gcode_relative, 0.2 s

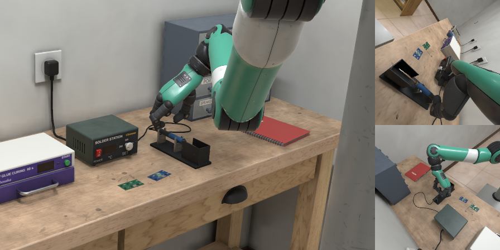R 654 -312 77, 38 -8 -92, 4 100 -7, 18, tips 24 31 133, 26 85 136, 8 54 93. Camera -515 761 685, 67 -65 -36, -68 -73 7

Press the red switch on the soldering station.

G91 G1 X-6.3 Y10.4 Z16.9 A0.0 B0.0 C0.0 S18.1
